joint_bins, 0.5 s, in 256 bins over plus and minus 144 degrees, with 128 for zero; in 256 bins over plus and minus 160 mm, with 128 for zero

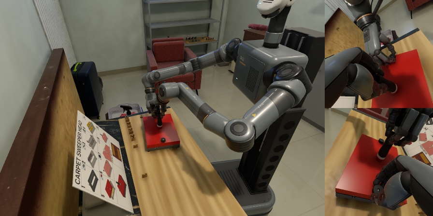R joints 37 47 -36 88 92 -75 -43, 558 -164 78, -20 4 -98, 22 97 0, 17, tips 17 28 123, 25 60 124, 6 61 124, -14 43 56. L joints 55 38 -59 105 61 -61 10, 552 -52 154, 0 2 -100, -47 88 1, 16, tips 18 -30 123, 25 -63 124, 6 -64 124, -13 -42 58. Torso joints 633. Base. Camera 633 766 748, -10 -82 -56, -99 13 -3

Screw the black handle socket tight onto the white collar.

128 128 128 128 128 128 128 6 128 128 128 128 128 128 128 128 128 128 128 128 138 116 131 100 161 107 62 4 128 128 128 128 128 128 128 128 128 128 127 127 128 128 128 128
